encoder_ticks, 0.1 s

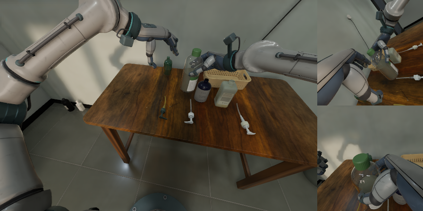R joints 161 43 26 106 -25 -23 50, 592 -105 232, 11 77 -63, 99 -15 -1, 64, tips 16 9 123, 21 89 123, 4 86 124, -12 83 120, -28 83 106. L joints 114 45 99 94 -48 -67 12, 545 12 294, 21 -28 -94, -46 82 -34, 75, tips 15 -3 122, 21 -92 122, 4 -93 123, -12 -93 119, -28 -93 103. Torso joints 589. Camera 129 5 494, 68 5 -73, 7 -100 0
3882,2539,2343,3258,1768,1783,2622,64,16,9,123,21,89,123,4,86,124,-12,83,120,-28,83,106,3350,2556,3178,3113,1505,1282,2181,75,15,-3,122,21,-92,122,4,-93,123,-12,-93,119,-28,-93,103,589

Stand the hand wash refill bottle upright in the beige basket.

3898,2510,2336,3180,1803,1725,2658,49,20,55,106,21,65,123,4,68,121,-11,80,120,-28,83,106,3318,2677,3196,3224,1449,1389,2177,75,15,-2,122,21,-92,122,4,-93,123,-12,-93,119,-28,-93,103,589
